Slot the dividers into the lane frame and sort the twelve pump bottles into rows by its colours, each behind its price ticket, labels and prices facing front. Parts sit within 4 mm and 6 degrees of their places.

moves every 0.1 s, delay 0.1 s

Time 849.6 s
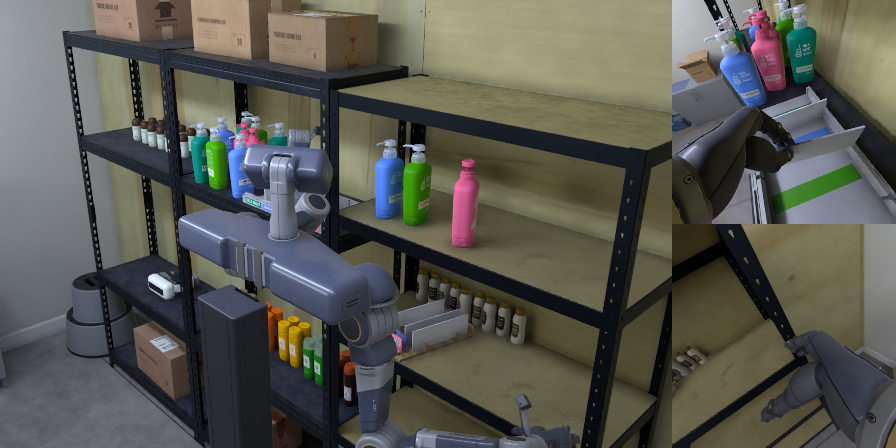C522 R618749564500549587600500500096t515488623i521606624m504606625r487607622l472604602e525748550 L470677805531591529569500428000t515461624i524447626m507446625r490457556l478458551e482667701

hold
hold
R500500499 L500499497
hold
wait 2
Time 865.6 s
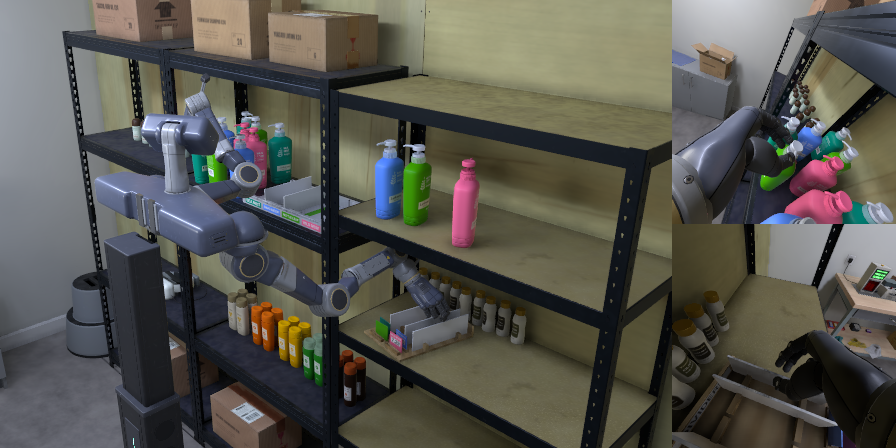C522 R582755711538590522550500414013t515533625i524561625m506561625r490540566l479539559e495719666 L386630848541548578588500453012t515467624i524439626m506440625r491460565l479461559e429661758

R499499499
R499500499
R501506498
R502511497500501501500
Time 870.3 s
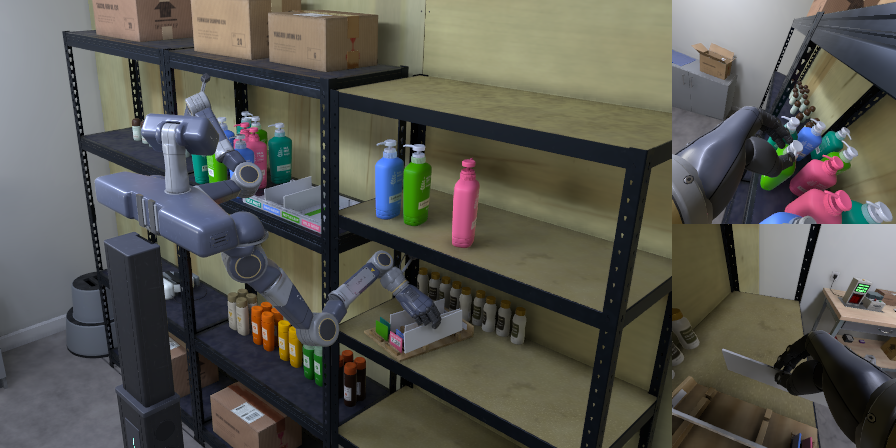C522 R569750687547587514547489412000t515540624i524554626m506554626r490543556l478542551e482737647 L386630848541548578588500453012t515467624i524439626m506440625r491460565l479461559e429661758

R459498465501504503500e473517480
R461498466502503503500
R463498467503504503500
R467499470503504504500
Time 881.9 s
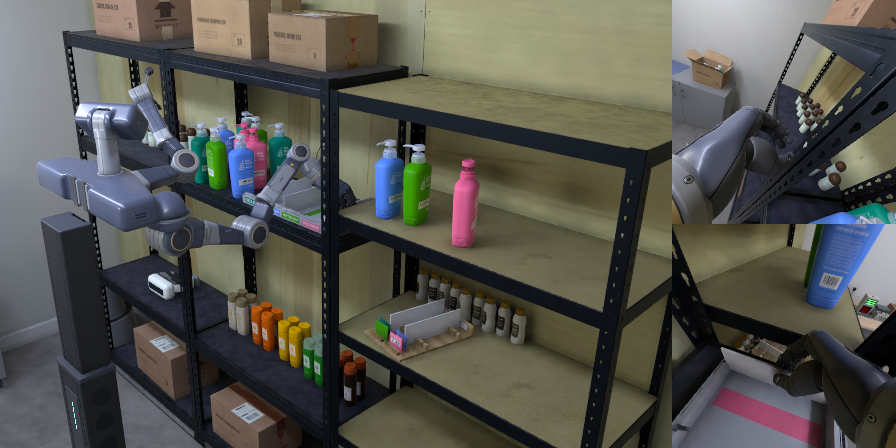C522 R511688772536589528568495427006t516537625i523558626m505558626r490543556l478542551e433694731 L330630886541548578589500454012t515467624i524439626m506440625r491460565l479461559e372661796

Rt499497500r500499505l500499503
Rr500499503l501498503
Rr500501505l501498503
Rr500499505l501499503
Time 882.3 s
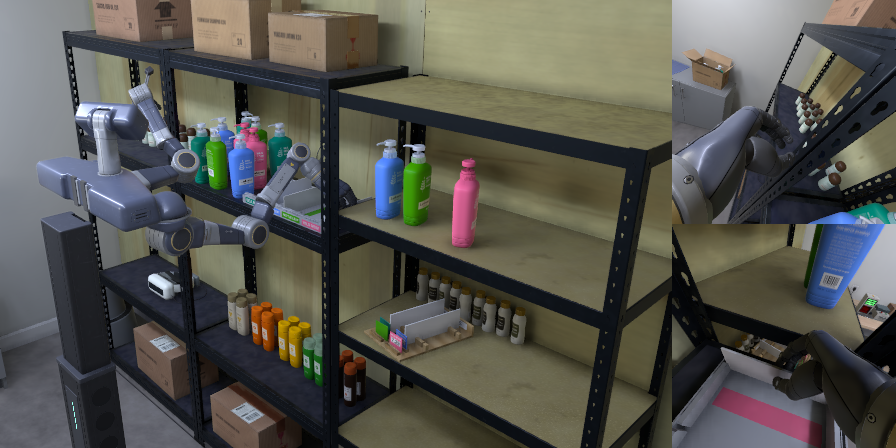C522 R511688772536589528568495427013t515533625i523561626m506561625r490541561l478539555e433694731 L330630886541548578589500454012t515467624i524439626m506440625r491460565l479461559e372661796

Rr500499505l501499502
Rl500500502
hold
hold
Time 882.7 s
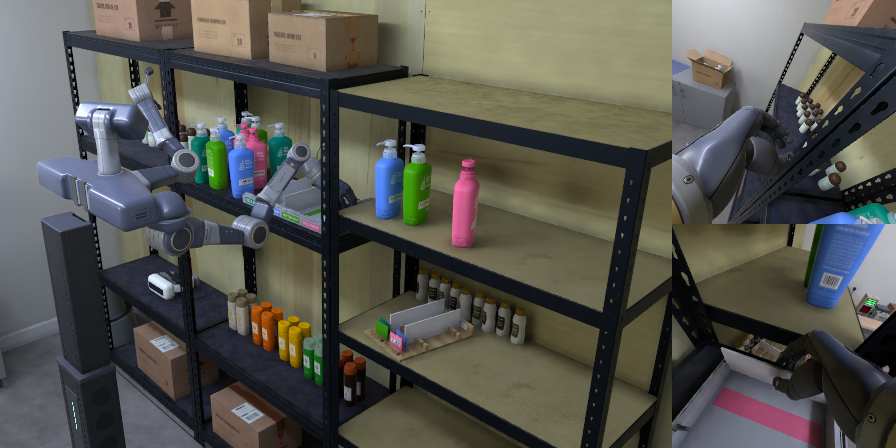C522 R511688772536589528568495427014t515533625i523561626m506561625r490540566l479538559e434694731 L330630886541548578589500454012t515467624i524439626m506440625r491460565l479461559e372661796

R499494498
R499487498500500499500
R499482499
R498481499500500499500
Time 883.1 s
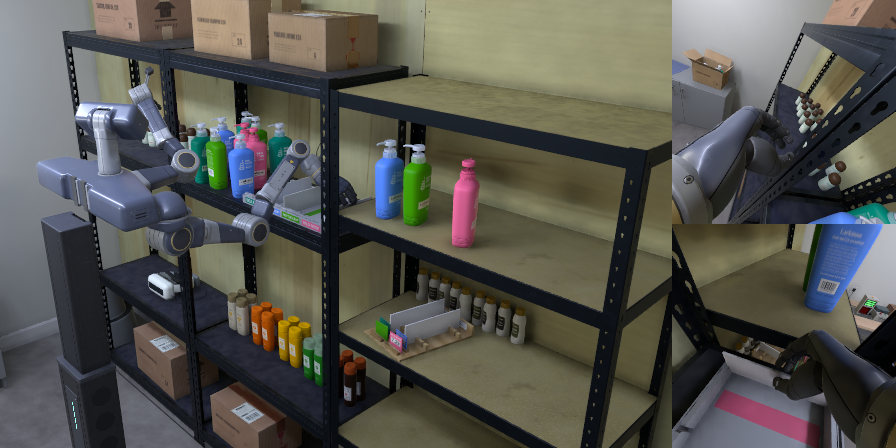C522 R511684772537589528568494427014t515533625i523561626m506561625r490540566l478539559e434691732 L330630886541548578589500454012t515467624i524439626m506440625r491460565l479461559e372661796

R491484497499499497500
R482489495497498494500
R472494494495497491500
R465497492495496490500
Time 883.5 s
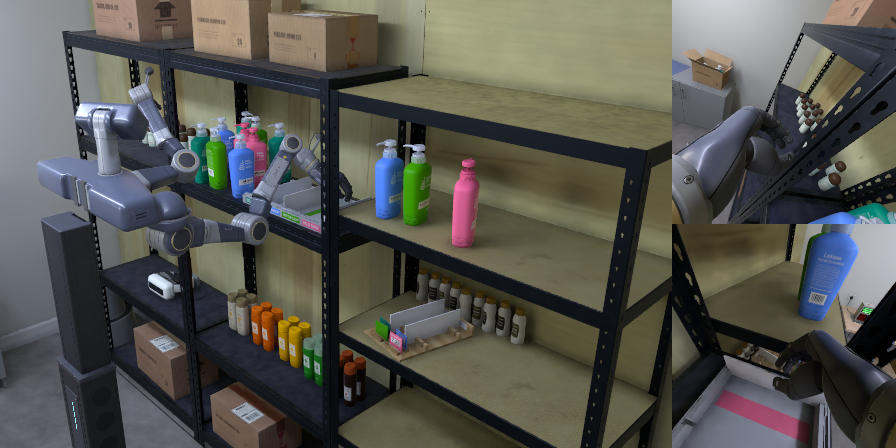C522 R504678771544586525569485430014t515533625i523561626m506561625r490540566l478539559e432695732 L330630886541548578589500454012t515467624i524439626m506440625r491460565l479461559e372661796

R460501488496495489500
R457506484498495488500e480543491
R459515478503496489500e467550490
R463522472508496491500e459553486
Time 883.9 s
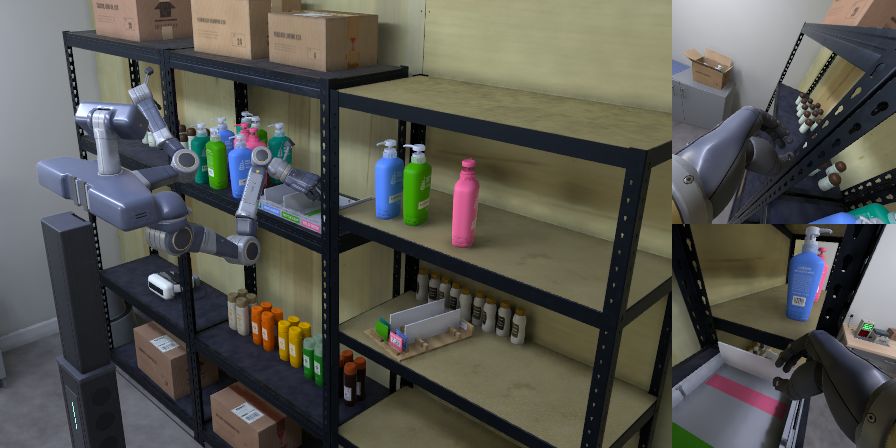C522 R486681765557578528571472435014t515533625i523561626m506561625r490540566l478539559e422715728 L329630886541548578589500454012t515467624i524439626m506440625r491460565l479461559e372661796

R469529468511497493500e464551475
R475534468512499495500
R481539470511501499500
R484543474509504502500
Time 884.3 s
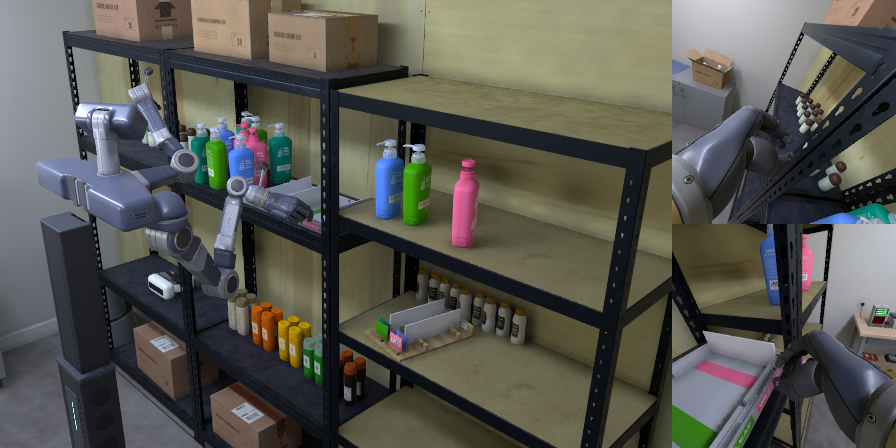C522 R474695753561567542570478433014t515533625i523561626m506561625r490540566l478539559e408736714 L329630886541548578589499454012t515467624i524439626m506440625r491460565l479461559e372661796

R487545478505506505500
R490545482502507507500
R492546485501509509500
R493547486499510510500
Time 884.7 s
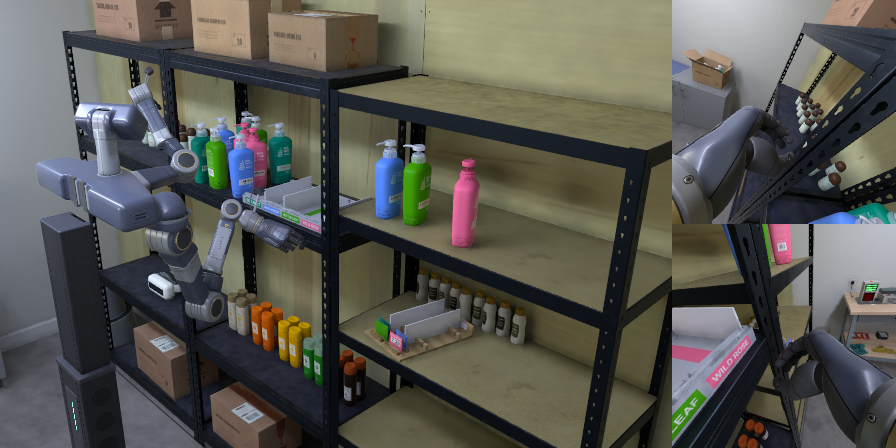C522 R470716745559570539564488424014t515533625i523561626m506561625r490540566l478539559e399744701 L330630886541548578589500454012t515467624i524439626m506440625r491460565l479461559e372661796

R495548487498509510500
R496548487498509510500
R496547486499508509500
R495546487499506508500
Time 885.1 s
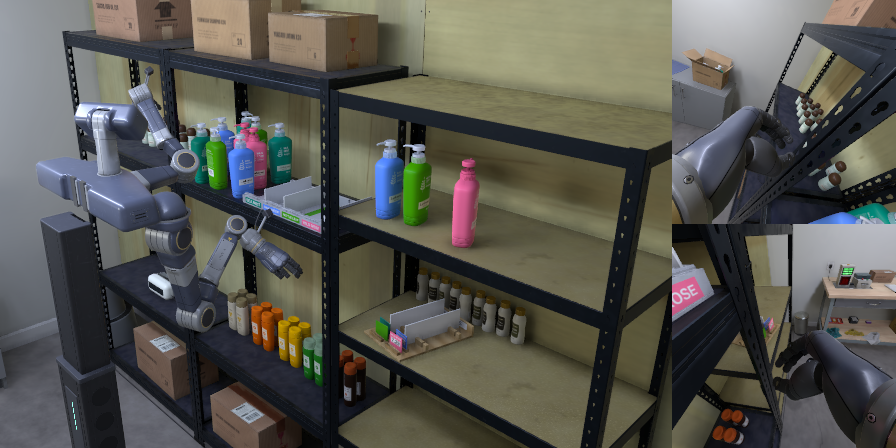C522 R467738739553579530554495416014t515533625i523561626m506561625r490540566l478539559e394747693 L330630886541548578589500454012t515467624i524439626m506440625r491460565l479461559e372661796

R496544487499504507500
R496540488499503505500
R496534490500502504500
R497529491500501503500
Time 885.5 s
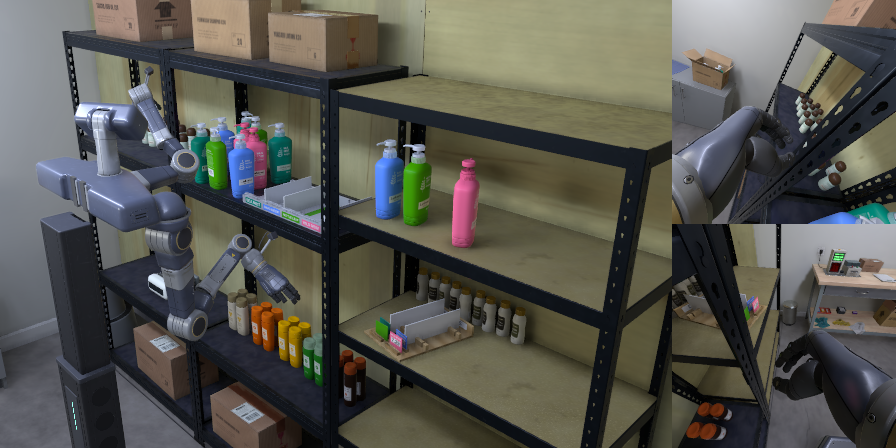C522 R465756734548584526550499414014t515533625i523561626m506561625r490540566l478539559e390749684 L330630886541548578589500454012t515467624i524439626m506440625r491460565l479461559e372661796

R498522492500500502500
R498516494500500501500
R498508497
hold
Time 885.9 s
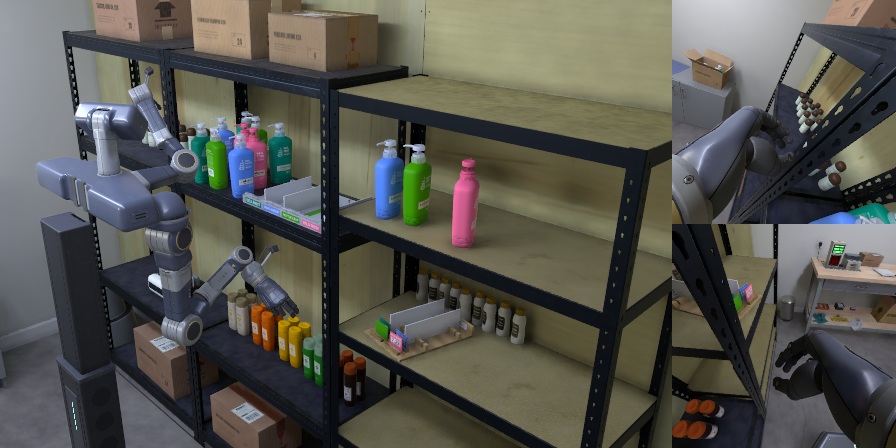C522 R465764732546585526550500413014t515533625i523561626m506561625r490540566l478539559e388749680 L330630886541548578589500454012t515467624i524439626m506440625r491460565l479461559e372661796

hold
hold
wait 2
R500500498 B501494500
B503484500
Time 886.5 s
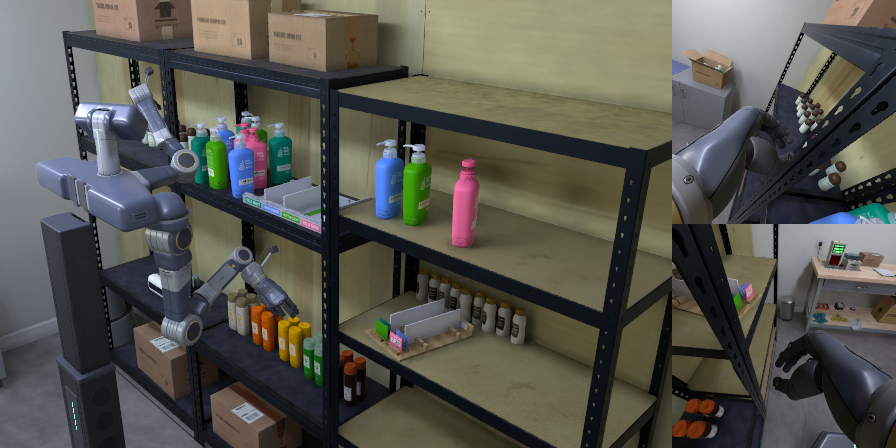C522 R465764732546585526550499413014t515533625i523561626m506561625r490540566l478539559e388749680 L330630886541548578589499454012t515467624i524439626m506440625r491460565l479461559e373661796

B505473500
B507463500
B509454500
B511447500
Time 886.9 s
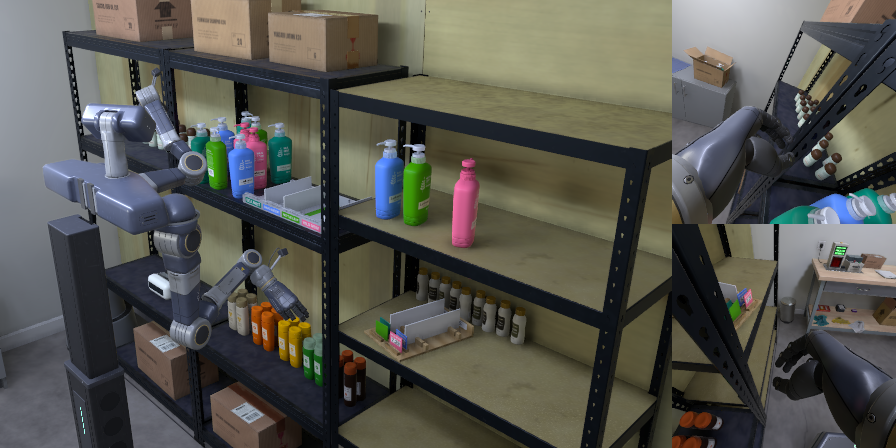C522 R478764722546585526550499413014t515533625i523561626m506561625r490540566l478539559e401749671 L343630877541548578589499453012t515467624i524439626m506440625r491460565l479461559e386662786

B511442500
B511440501
R497498500500500500500 B512441501
B512443500
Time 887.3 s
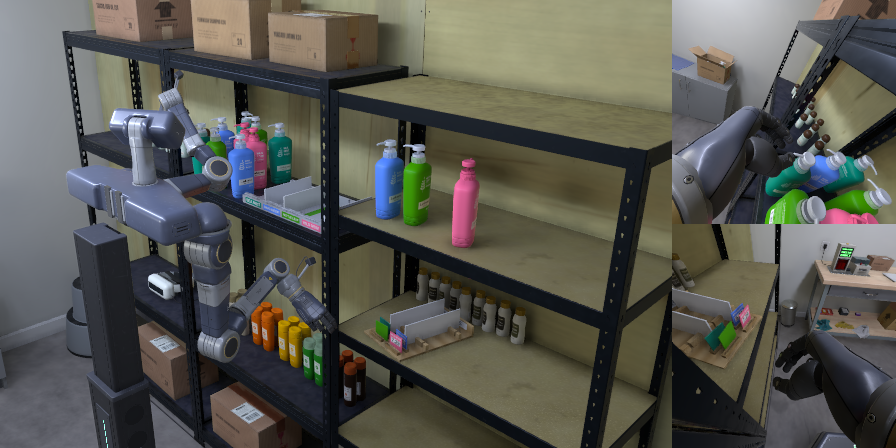C522 R501764707546585526550500413014t515533625i523561626m506561625r490540566l478539559e423749655 L365630861541548578589500454012t515467624i524439626m506440625r491460565l479461559e408661771

B510446500
B509452500
B508460500
B506470500
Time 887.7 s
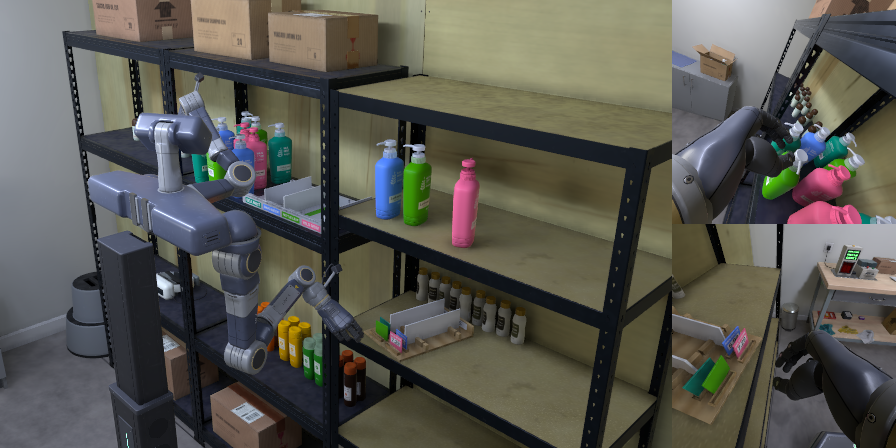C522 R519764694546585526550500413014t515533625i523561626m506561625r490540566l478539559e442749643 L384629847541548578589500454012t515467624i524439626m506440625r491460565l479461559e426661758

B504481500
B502492500
hold
hold
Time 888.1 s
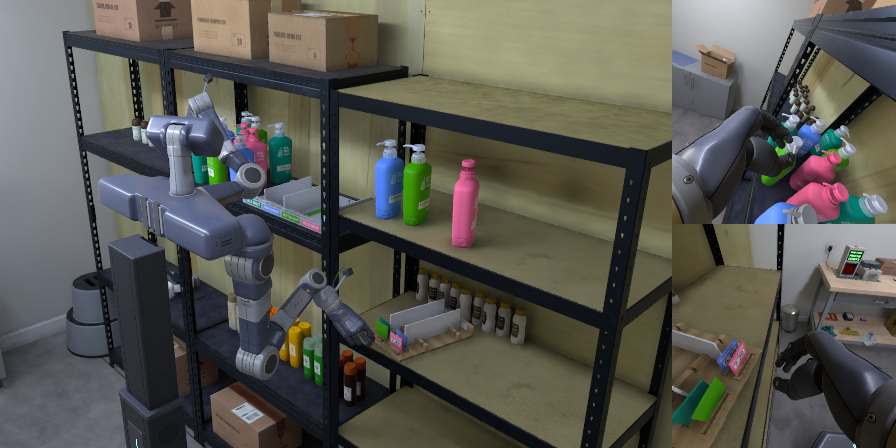C522 R523764691546585526550500414014t515533625i523561626m506561625r490540566l478539559e446749640 L388630845541548578589500454012t515467624i524439626m506440625r491460565l479461559e430661756

hold
hold
R503501497
hold
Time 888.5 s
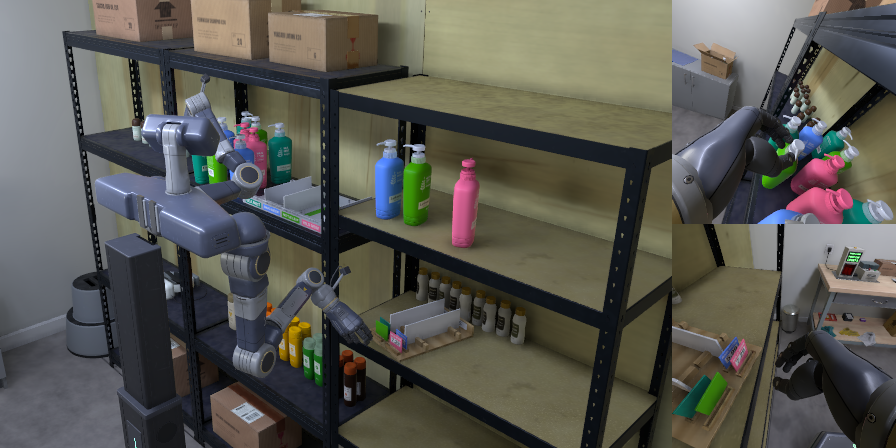C522 R523764692546585526550499413014t515533625i523561626m506561625r490540566l478539559e446749640 L387630846541548578589499454012t515467624i524439626m506440625r491460565l479461559e430661756

hold
hold
hold
R506497503
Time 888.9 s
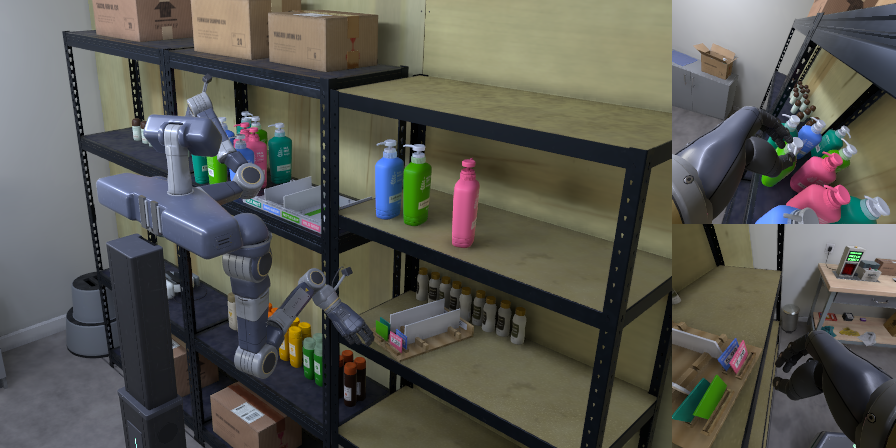C522 R523764691546585526550499413014t515533625i523561626m506561625r490540566l478539559e446749640 L388630846541548578589500454012t515467624i524439626m506440625r491460565l479461559e430661755

R516494507
R524491510 L501499498
R530489513
R535487516
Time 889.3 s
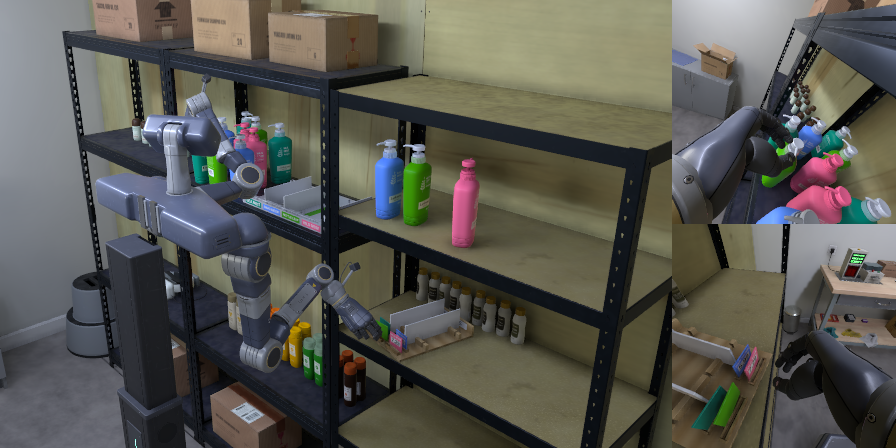C522 R533760696546585526550499413014t515533625i523561626m506561625r490540566l478539559e451748649 L388630846541548578589500454012t515467624i524439626m506440625r491460565l479461559e430661755

R539485519
R541485520
R542486520
R542489521
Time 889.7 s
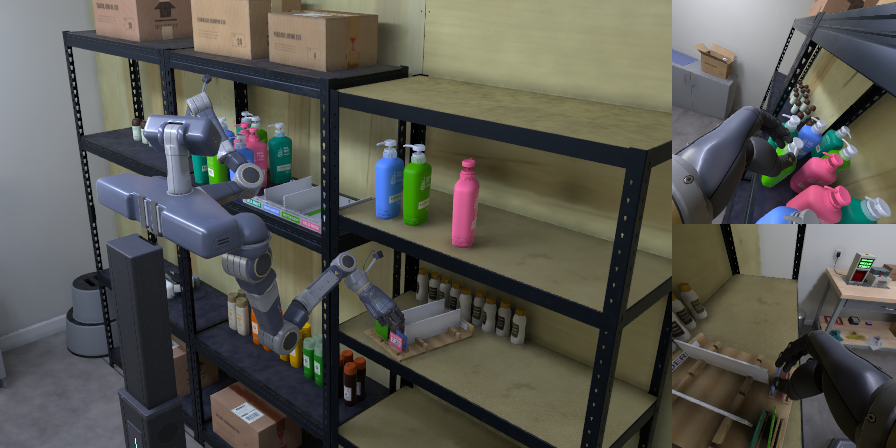C522 R552754705546585526550499413014t515533625i523561626m506561625r490540566l478539559e463741664 L388630846541548578589500454012t515467624i524439626m506440625r491460565l479461559e430661755

R541493522
R538496521
R534497519501499500500
R528498516
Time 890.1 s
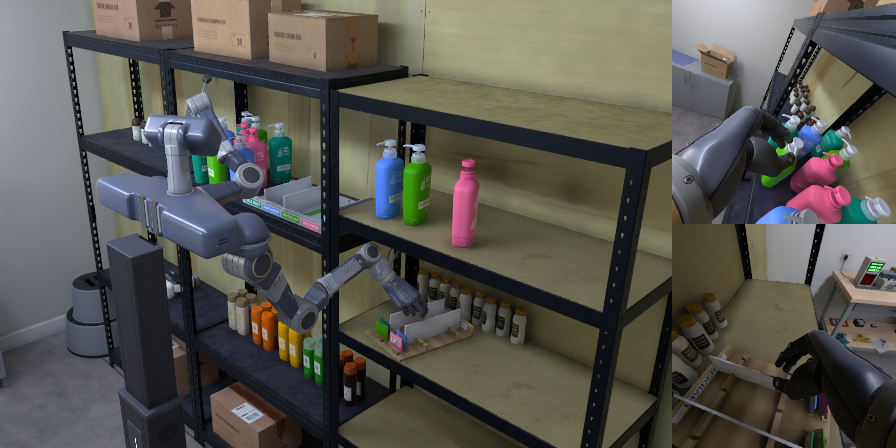C522 R569752715545585526551500414014t515533625i523561626m506561625r490540566l478539559e476731674 L388630846541548578589500454012t515467624i524439626m506440625r491460565l479461559e430661755

R522500511
R513505507
R505509502
hold
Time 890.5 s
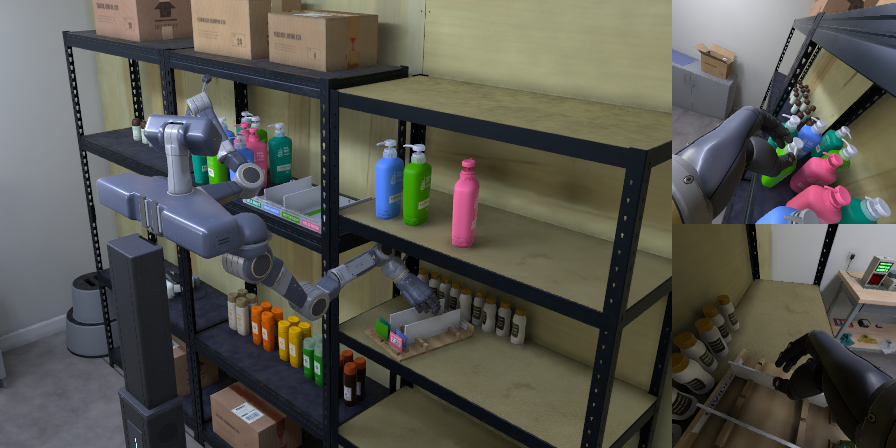C522 R576755719545585527551500414014t515533625i523561626m506561625r490540566l478539559e481725677 L388630846541548578589500454012t515467624i524439626m506440625r491460565l479461559e430661755

R499501499
hold
hold
R501506499
R502513499500501500500
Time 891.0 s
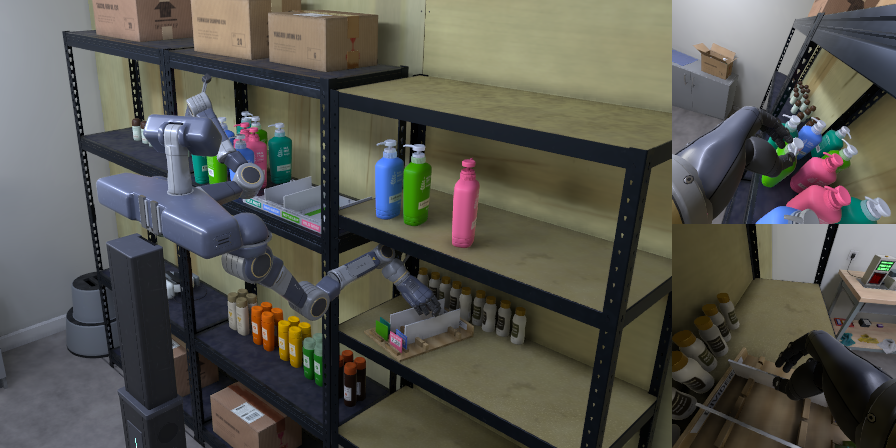C522 R577755719546585527551500414013t515533625i523561626m506561625r490540566l478539559e481725677 L388630846541548578589500454012t515467624i524439626m506440625r491460565l479461559e430661755

R502515498
R500513499
R499511499
R499508498
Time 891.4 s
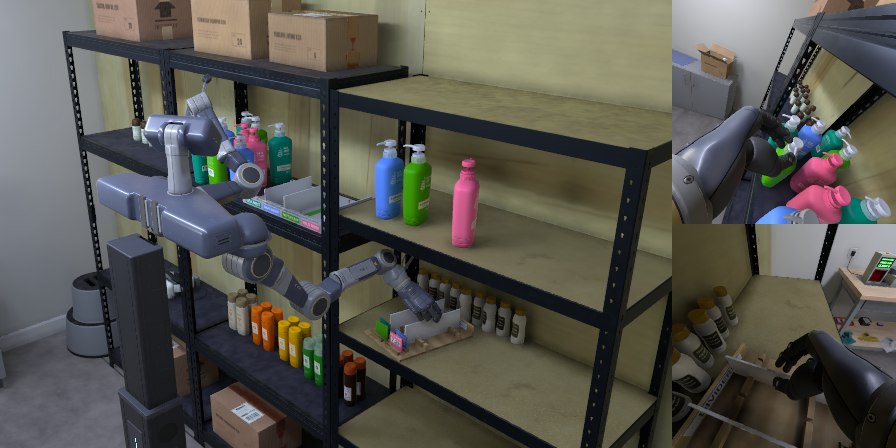C522 R577762719546585526550500413014t515533625i523561626m506561625r490540566l478539559e481725677 L388630846541548578589500454012t515467624i524439626m506440625r491460565l479461559e430661755

R499504498
hold
hold
Rt500506500i500494500m500496500
Rt500507500i500493500m500495500
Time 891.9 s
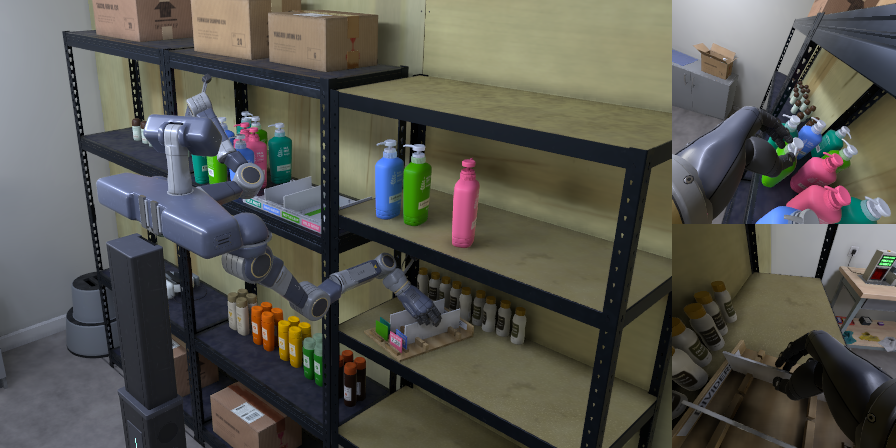C522 R577764719546585526550500413013t515533625i523561626m506561625r490540566l478539559e481725677 L388630846541548578589500454012t515467624i524439626m506440625r491460565l479461559e430661755

Ri500493500m500495500
Rt500507499i500493499m500494499
Rt500503499i500497499m500495500
Rt500506498i500496498m500499499
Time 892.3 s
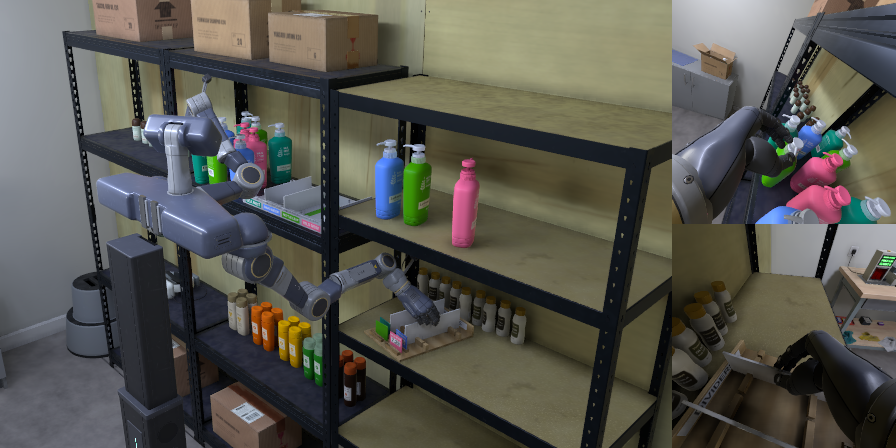C522 R577764719546585526550500413001t515538625i524554626m506555626r490540566l478539559e481725677 L388630846541548578589500454012t515467624i524439626m506440625r491460565l479461559e430661755

Rt501512496i499494498m500497498r500500498l501501499
Rt502518493i498492497m500495496r500500497l501501497
Rt502519493i497491496m500493496
R499498499i497490496r500500497
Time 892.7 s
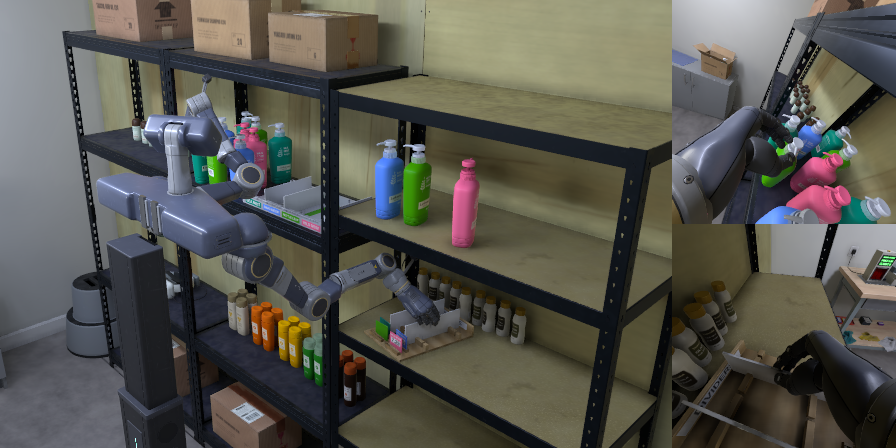C522 R577764719546585526550500413000t515540624i524554626m507555625r490540564l479539557e481725677 L388630846541548578589500454012t515467624i524439626m506440625r491460565l479461559e430661755

R499492499t502517494r500500497l500500498
R499486499l500500498
R499481498r500500497l500500498
R500478497500500499500r500500497l500501498
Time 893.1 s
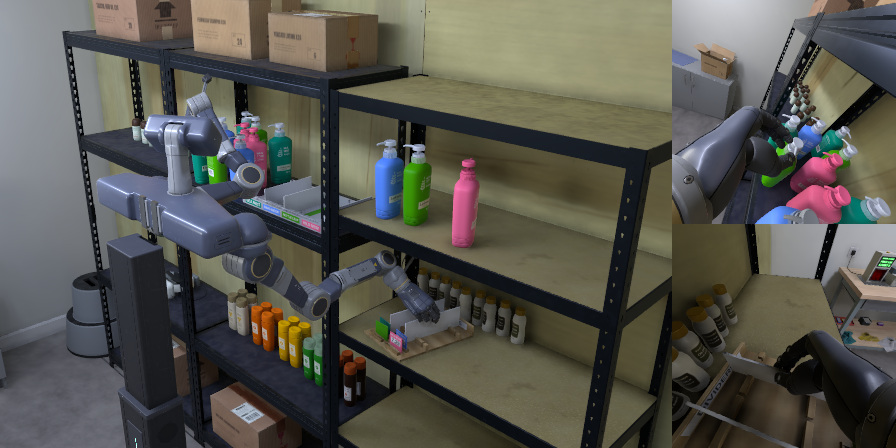C522 R577760719546585526550500413000t515540625i524554626m507554625r490540561l479540555e481725677 L388630846541548578589500454012t515467624i524439626m506440625r491460565l479461559e430661755

R504481490498500497500
R509487481495501494500r500501497l500501498
R515490472493502491500
R519490465492503489500
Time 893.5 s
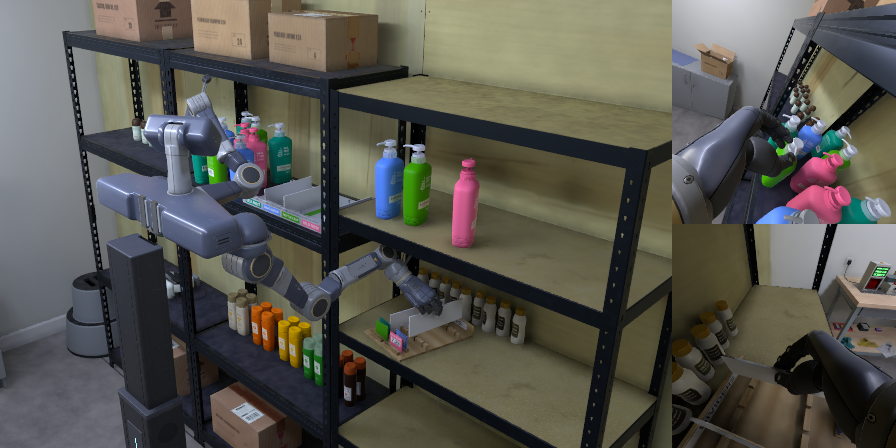C522 R581753713551583521549492413000t515540625i524553626m507555625r490540558l478541552e482727674 L387630846541548578589500454012t515467624i524439626m506440625r491460565l479461559e430661755

R521491460491503487500r499501499l500501499
R523492457491503486500
R521492454491504486500
R518493453491505487500r500502499
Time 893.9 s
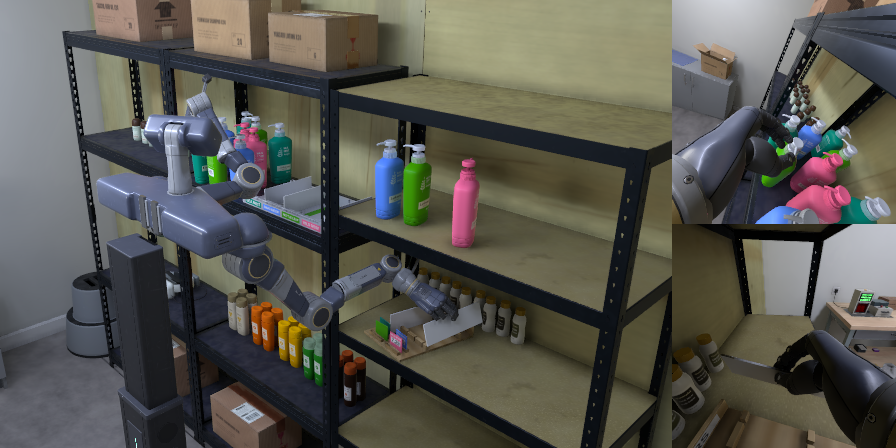C522 R591749695567574508541471414000t515540625i524553626m507555625r490541556l478542551e483731666 L388630846541548578589500454012t515467624i524439626m506440625r491460565l479461559e430661755

R512494456493506489500
R504496459497507492500
R493498464501509497500
R484499467505510501500
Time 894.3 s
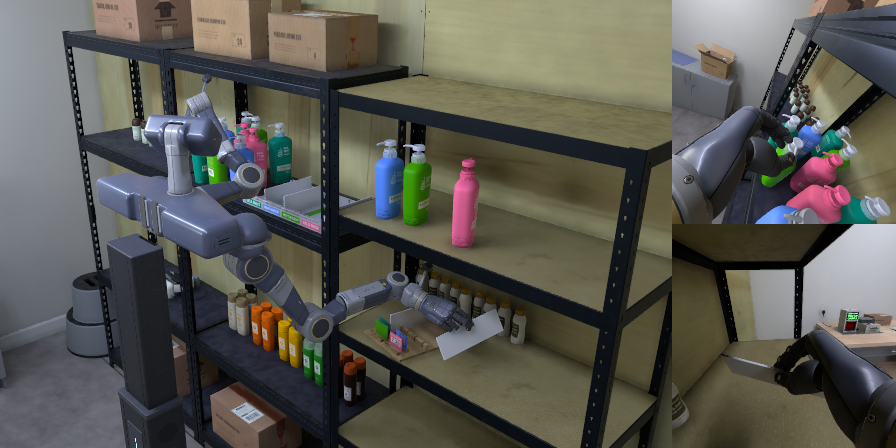C522 R596747675577564495528459413000t515540625i524553626m507555625r490543556l478542551e482735659 L388630845541548578589500454012t515467624i524439626m506440625r491460565l479461559e430661755

R476500465508511504500
R470501461509512507500
R468501459510511509500t503517494
R468501458510510510500
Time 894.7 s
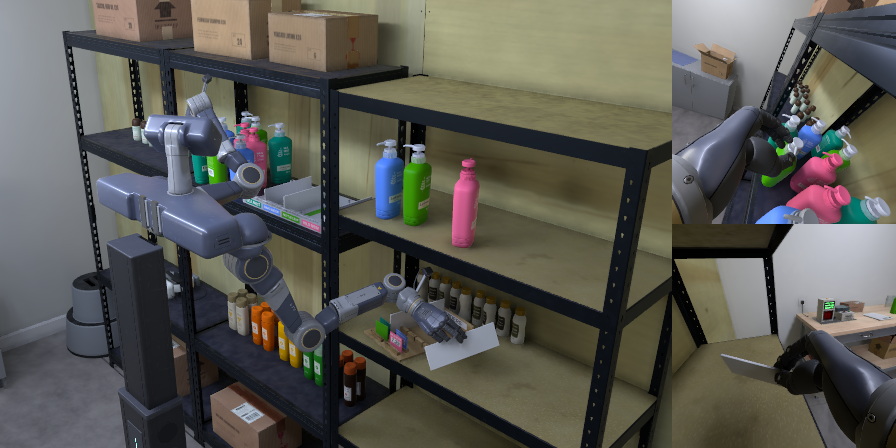C522 R584747660571570491515472405000t515540625i524553626m507555625r490543556l478542551e475740655 L388630846541548578589500454012t515467624i524439626m506440625r491460565l479461559e430661755

R470501459511509510500
R473501462511507509500
R476501468510506508500
R479501474508505507500
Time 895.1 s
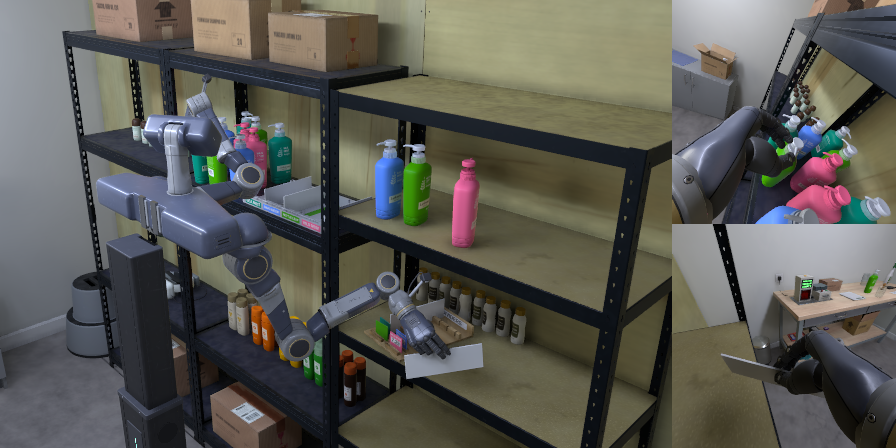C522 R571748642559581496506490401000t515540625i524554626m507555625r490543556l478542551e470743651 L388630845541548578589500454012t515467624i524439626m506440625r491460565l479461559e430661755

R484500479506504505500
R488500484505503504500
R493500491
Rt504517493
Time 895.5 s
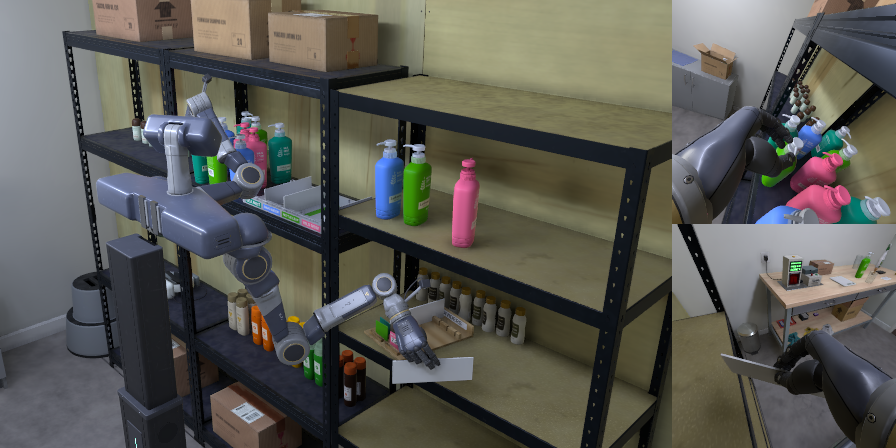C522 R565749635553585500501500400000t515540625i524554626m507555625r490543556l478542551e469744650 L388630845541548578589500454012t515467624i524439626m506440625r491460565l479461559e430661755

hold
hold
hold
hold
R499499500
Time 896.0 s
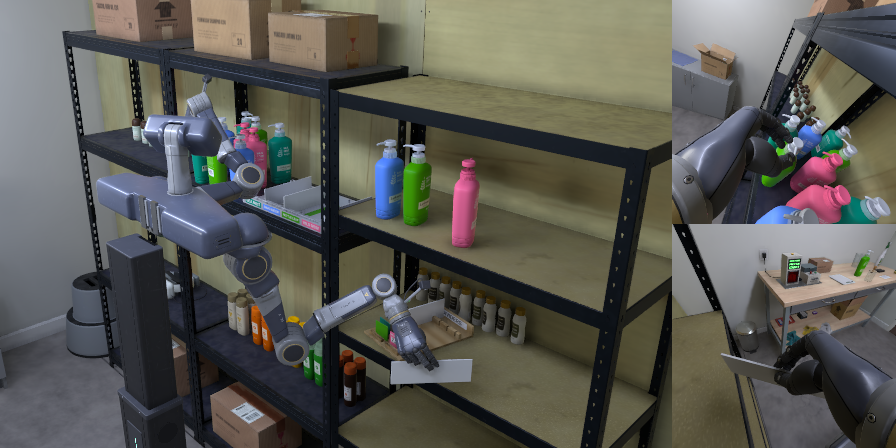C522 R564749635553585500501500400000t516540624i524554626m507555625r490543556l478542551e469744650 L388630845541548578589500454012t515467624i524439626m506440625r491460565l479461559e430661755

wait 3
B500504500
B499510500
B498518500
B497526500
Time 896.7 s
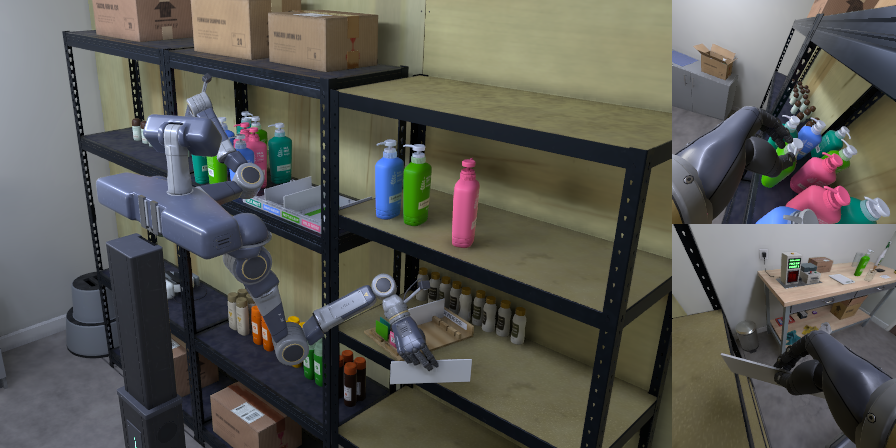C522 R563750636553585500501500400000t516540624i524554626m507555625r490543556l478542551e466744652 L387629846541548578589500454012t515467624i524439626m506440625r491460565l479461559e427661758

B496533499
B495539499
B495544500
B494549500
